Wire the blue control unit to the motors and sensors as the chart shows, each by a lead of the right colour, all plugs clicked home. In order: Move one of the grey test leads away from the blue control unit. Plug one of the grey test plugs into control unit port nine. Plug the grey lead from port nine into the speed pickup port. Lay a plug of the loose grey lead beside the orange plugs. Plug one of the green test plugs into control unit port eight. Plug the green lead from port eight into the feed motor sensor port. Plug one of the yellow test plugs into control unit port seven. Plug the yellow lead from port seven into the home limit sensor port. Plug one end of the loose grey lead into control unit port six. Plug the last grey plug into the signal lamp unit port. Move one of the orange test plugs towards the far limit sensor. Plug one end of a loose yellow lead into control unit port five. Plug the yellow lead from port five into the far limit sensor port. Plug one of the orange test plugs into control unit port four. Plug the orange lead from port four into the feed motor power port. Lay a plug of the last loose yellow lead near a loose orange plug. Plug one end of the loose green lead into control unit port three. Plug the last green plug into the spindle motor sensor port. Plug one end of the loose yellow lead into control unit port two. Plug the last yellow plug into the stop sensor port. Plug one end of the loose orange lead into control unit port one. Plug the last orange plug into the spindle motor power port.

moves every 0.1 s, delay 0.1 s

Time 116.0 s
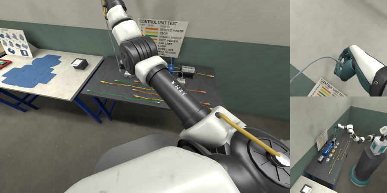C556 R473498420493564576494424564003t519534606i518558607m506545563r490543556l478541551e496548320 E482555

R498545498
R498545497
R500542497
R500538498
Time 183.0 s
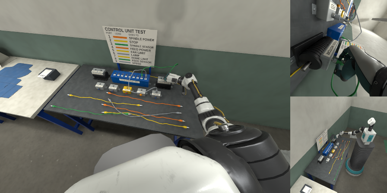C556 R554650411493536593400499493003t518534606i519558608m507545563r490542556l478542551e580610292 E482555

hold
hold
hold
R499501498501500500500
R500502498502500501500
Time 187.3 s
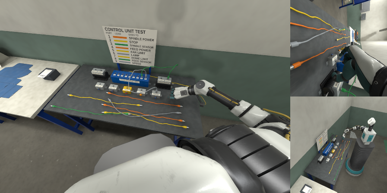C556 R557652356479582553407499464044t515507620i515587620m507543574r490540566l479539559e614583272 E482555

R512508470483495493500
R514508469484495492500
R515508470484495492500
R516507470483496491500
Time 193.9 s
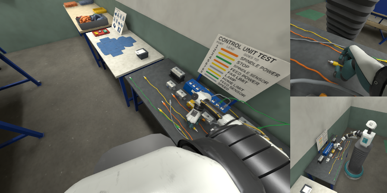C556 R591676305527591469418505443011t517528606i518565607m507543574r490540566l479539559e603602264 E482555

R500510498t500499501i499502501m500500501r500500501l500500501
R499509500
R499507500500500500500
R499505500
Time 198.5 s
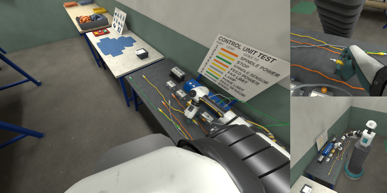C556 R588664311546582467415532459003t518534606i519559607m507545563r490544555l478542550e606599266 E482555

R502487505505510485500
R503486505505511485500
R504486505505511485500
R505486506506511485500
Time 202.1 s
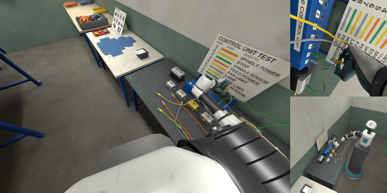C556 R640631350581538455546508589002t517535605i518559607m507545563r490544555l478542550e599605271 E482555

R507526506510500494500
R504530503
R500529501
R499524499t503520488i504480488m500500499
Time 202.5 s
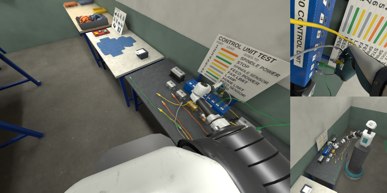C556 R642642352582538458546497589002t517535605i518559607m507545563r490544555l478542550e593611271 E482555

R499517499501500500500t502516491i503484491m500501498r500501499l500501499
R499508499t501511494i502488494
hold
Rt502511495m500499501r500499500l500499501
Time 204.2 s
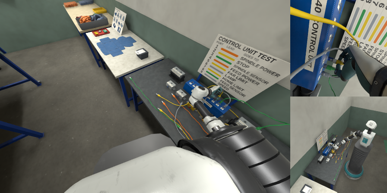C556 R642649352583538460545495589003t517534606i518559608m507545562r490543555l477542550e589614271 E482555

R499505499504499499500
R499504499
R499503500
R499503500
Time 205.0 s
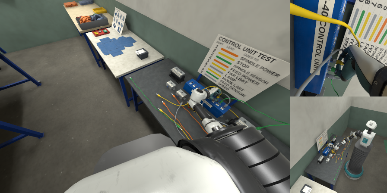C556 R643653352584539463545489589003t516534606i518559608m507545562r490543555l478542551e588615271 E482555

Rt504520489i504481488
R499501499t505522487i505479486
R499500499t505524484i505477484
R499497499500500499500
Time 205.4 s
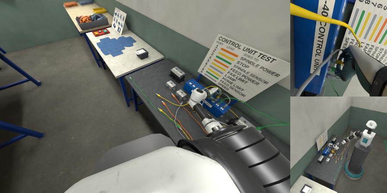C556 R642653352584539463545489589002t516535606i518558607m507545563r490543556l478542551e587615271 E482555

R500494500
R501494500500500497500t504523485i505478485
R501495500500500496500t504519489i504482489m500501499r499501499
Rt503515492i503485492m500501498r499501498l500501499
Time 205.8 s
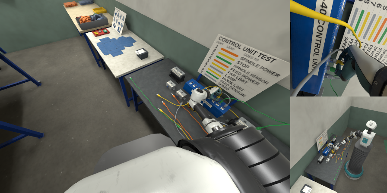C556 R643651352585537463544488589002t516535606i518558608m507545563r490543556l478542551e588615271 E482555

R499497500t502512494i502488494
Rr500500499
Rm500499501r500500501l501499501
hold
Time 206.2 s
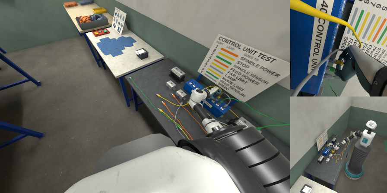C556 R643651352586536463544488589003t516534606i518559608m507546561r490544555l478543550e587615271 E482555

hold
R499499500500501499500
R499500500
R499502500
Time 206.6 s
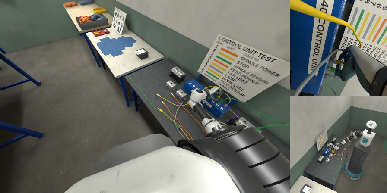C556 R643651352586535462545487589003t516534606i518558608m507545562r490544555l478542551e586615272 E482555

R499503499
R499503499
R499502500
Rt503515492i503486491
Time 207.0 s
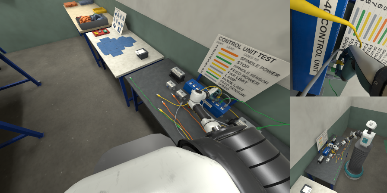C556 R643652352586535462545487589003t516534606i518559608m507545562r490544556l478542551e586616272 E482555

R499502499500500500500t504517491i504483490
Rt504519489i504481488
Rt505522487i505480486
R499501499t505525484i505477483
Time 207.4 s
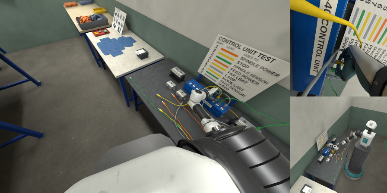C556 R643653352586535462544487589002t515535606i518558608m507545562r490544556l478542551e586616272 E482555

R499498499500500500500
R498495500
R496494500501500499500
R494494500t505521487i504480487
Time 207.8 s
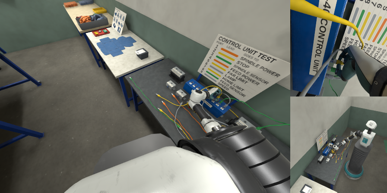C556 R643652352586535463544486588002t515535606i519558608m507545562r490544556l478542551e586616271 E482555

Rt504517491i503484490m500501499r500500499l500501499
Rt504512494i502488493
hold
Rt503512494m500500501l500499501
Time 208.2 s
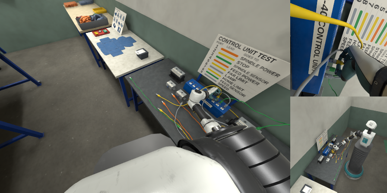C556 R642651352586535463544485588003t516534606i518559608m507546561r490544555l478543550e586616271 E482555

hold
hold
hold
R499500499
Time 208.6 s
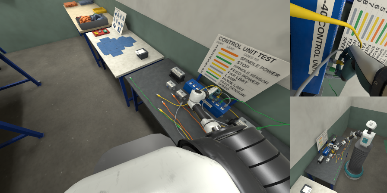C556 R642651352586535463544485588003t516534606i518558608m507546562r490544555l477542550e586616271 E482555

R499501499499500501500
R499502499
R499502500500500500500
R498502500
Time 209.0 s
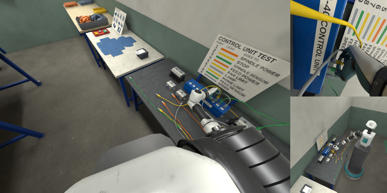C556 R642652352586535462545487589003t516534606i518558608m507546562r490544555l477542551e586616271 E482555

R498502500
Rt504515493i503486492m500499500r500500501l501500500
R500501499t503514493
Rt503515493
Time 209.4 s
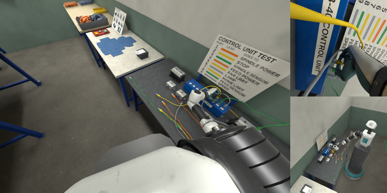C556 R642653352586535463544486589003t516534606i518558608m507545562r490544555l478542551e585616272 E482555

Rt504517491i504484490
Rt504521488i504480487
R501500499500500503500t505523486i505479485
R501502499500500506500t505525484i505477483
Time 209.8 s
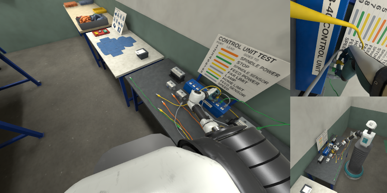C556 R642653352586536463544486589002t516535606i518558608m507545562r490544556l478542551e585616272 E482555

R500504499501500504500
R499506499502500501500
R499509499502500500500
R499511498502500499500
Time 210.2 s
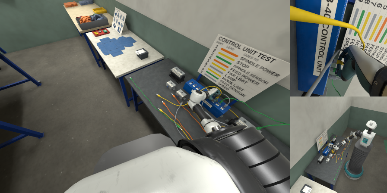C556 R642655352584540464545486588002t514535606i519559608m507545562r490544556l478542551e586616272 E482555

R499513498502500499500
R499514498502501500500
hold
R499512498499500501500
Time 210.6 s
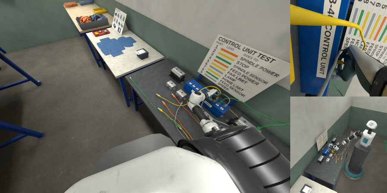C555 R643657353585540465545481587001t511536605i518559608m507545562r490544556l478542551e585617273 E482555

R499508499
R499505499497500501500
R499501499495500502500
R499498499495500502500
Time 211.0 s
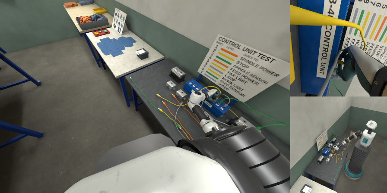C555 R643656353584541464545484588001t512536605i519559608m507545562r490544556l478542551e586616272 E482555

R499497499496500501500
R499497500497500500500
R499497500498500500500
hold
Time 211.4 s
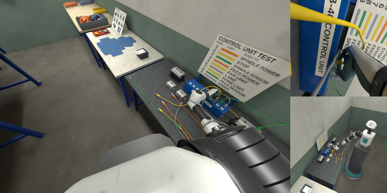C556 R642656352584540463545488589001t514536606i519559608m507545562r490544556l478542551e586616271 E482555

hold
Rt506523485
R498498500t505517490i503483489m500500503r500499502l500499501
R493495502t504504498i500497496m500499506r500498506l501498505
R488491504t503495500i499505499m500498509r500496507l501499506
R482485507t501483501i497518499m499499509r500498507l501499507
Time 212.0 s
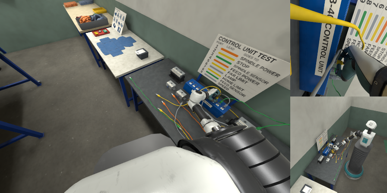C556 R641655352584540463545489589003t516534606i518560608m507544567r490542560l478540554e585616271 E482555

R479480508t498475508i496532511r500499505l501499505
R482474507t497478512i497531512m500501503r500500502
R488469505500500501500t498488510i500523509r500500501l500500501
R490467504501500502500i501514503
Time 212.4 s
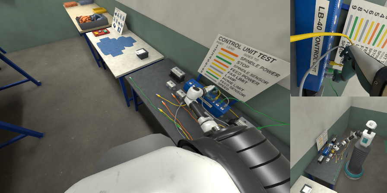C556 R634646355584541463545488589043t514510616i514591619m506544574r490540566l479539560e585616273 E482555

R488470504503500504500t499499502i501507501
R477480507505501509500t501499501i501503500
R466494510507501513500i500501499
R459504512508501515500i500501499
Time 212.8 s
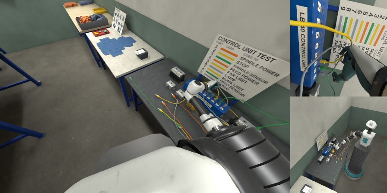C556 R627638357578551464548489587047t514507619i515594622m506544574r490540566l479539560e585616274 E482555

R458508511509501516500t499500500i500499499
R458511510510501517500t500500499i500498499
R458511510510501517500i501500499
R459512509509501517500i500498499
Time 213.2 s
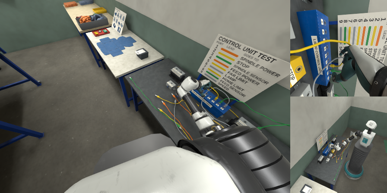C556 R612643360565569470551489585046t514507619i515592621m506544575r490540566l479539560e579619275 E482555

R460512508509501517500i500497499
R460512508509501517500t499500501
R461512507509501517500t500500501i500498500
R461512507509501517500
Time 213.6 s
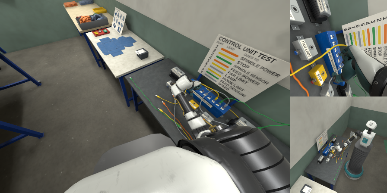C556 R595649365545587479556490582044t515507619i515589620m506544575r490540566l479539560e571622276 E482555

R461513507509502517500t501502497i500494494
R461513507509502517500t501511488i501487488
R461513507509502517500t501511487i501488489
R461513507509501517500t501509491i502490494
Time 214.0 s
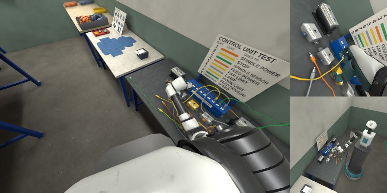C556 R575656369519598493560494580031t516515612i516577611m506544575r490540566l479539560e563626274 E482555

R460513507509501517500t501507497i501492499
R461514506509501517500t501504500i501495500
R461514506509502517500t500502500i500497500
R462514506509502517500t500501500
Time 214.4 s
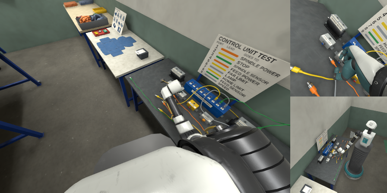C556 R560662373498600504562498578019t517522607i517569608m506544575r490540566l479539560e557628272 E482555

R461515507509501517500t500503500i500499500
R464516506508501516500t500504500
R468516506507501514500t500503499i501496499m500500499l500500499
R478515504506501510500i500499500m499500500l501500500
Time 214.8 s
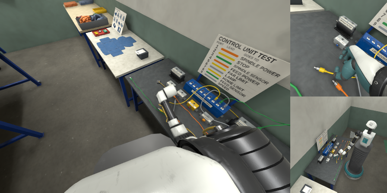C556 R542669377472594518564504577015t517526607i517567608m506544574r490540566l479539560e549630268 E482555

R487514502t500503499i500497499m500500499r500500499l500500499
R495508500501500502500t501500500i499502500m500500501r500501500l500500501
hold
Ri500502500r500500501
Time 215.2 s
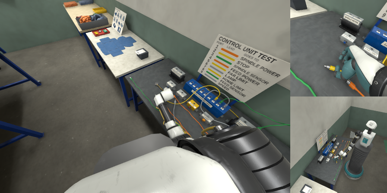C556 R537674378466591522564506577012t517528606i517565607m506544574r490540565l479539559e547630268 E482555

hold
R499499499
Rm500500499
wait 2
R492501498501496500500t500502500i500498500l500500499
R485505497501492500500t500506498i501494498m500500498r500500498l501500498
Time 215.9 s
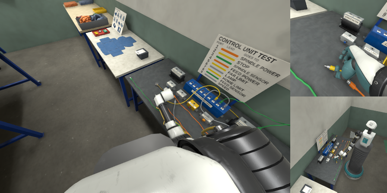C556 R537674378465591522563506577014t518527606i517567607m506544574r490540566l478539560e547630267 E482555

R484509497500492499500t500503499i500497499m500499500r500500499l501500499
R488511498500494499500t500507498i501494498m500500498r500500498l500500498
R493511498501496500500t500498502i500502502m500500501r500500501l500500501
R498510499t500497502
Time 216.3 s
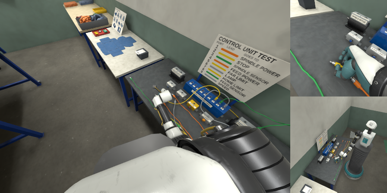C556 R531678377464591519556505583006t518532605i518563606m506543573r490540565l479539558e545630267 E482555

R500509499500500500500m500500502
R500506500i499501500
hold
R499501499
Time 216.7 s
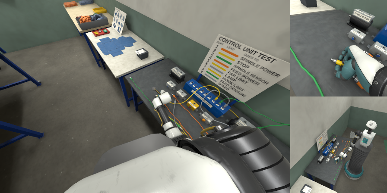C556 R531682377464591519555504584010t518529607i518564607m506543574r490540566l479539560e544630267 E482555

Rt500505500i501496501
hold
Ri501496501
Rt500500499i500495500
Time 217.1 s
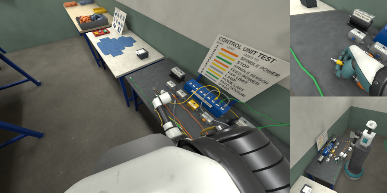C556 R531682377464591519555504584005t518533607i519561608m506543574r490540566l479539560e544630267 E482555

Rt500502498i500496498m500500499
Rt501512493i502488493m500500497r500500497l500500498
Rt503521487i504482487
Rt503522486i504481487m500500497r500500497l501500497
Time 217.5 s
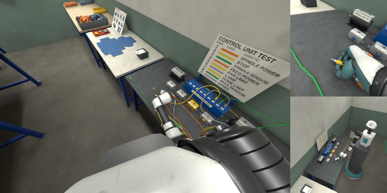C556 R531682377464591519555504584003t518533605i519558606m506543572r490540565l479539559e544630267 E482555

Rt502519490i503483490m500500497r500500497
Rt502518491i503483491m500500497r500500497l501501497
Rt503520490i504481489m500500497r500500497
Rt503522487i504479486m500500497r500500497l500500498
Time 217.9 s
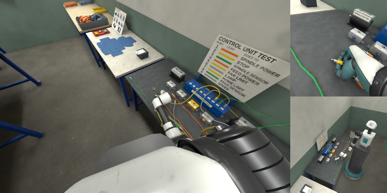C556 R531682377464591519555505584001t518535605i519559607m506544568r490540561l479540555e544630267 E482555

Rm500500497r500501497l500500498
Rm500500497l500500498
Rr500501498l500501498
R499498499m500501498
R499497499
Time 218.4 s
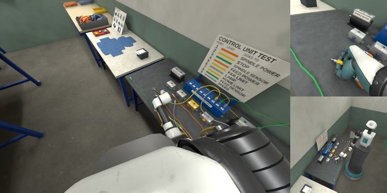C556 R531682377464591519555504584001t518535605i519559607m506544564r490541558l479540552e544630267 E482555

R499494500t503520488i504480487r499501499l500501499
R500492500t502516492i503484491m500501498
R500491500t502511495i502487494r500501498l500501498
R499490499t502509496i502490495r500501499
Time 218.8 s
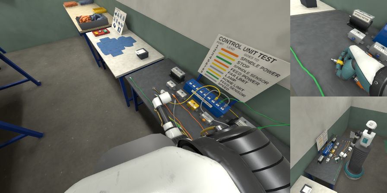C556 R531681377464591519555505584002t517535605i518559607m506545562r490542556l478542551e544630267 E482555

R499490500r500502499l500500499
R499492500m500500501
hold
hold
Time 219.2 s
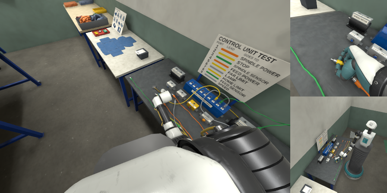C556 R531678377464591519555505584003t518534606i519559608m506545562r490543555l478542550e545630267 E482555

hold
hold
R503493497
R507487494
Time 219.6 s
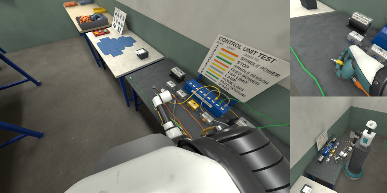C556 R531677377463591519555505584003t518534606i519559608m506545562r490544555l478542550e545630267 E482555

R511483492
R513481491500499499500
R512481493499498495500
R510484496499496491500
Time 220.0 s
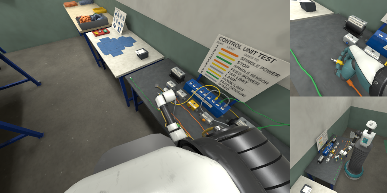C556 R536670373466592518554504584003t518534606i519559608m506545562r490544555l478542550e550630264 E482555

R507486500499495487500t501509496i502489493r500500501l501500501
R505489501498494484500
R503490502498493483500
R504491502498492483500
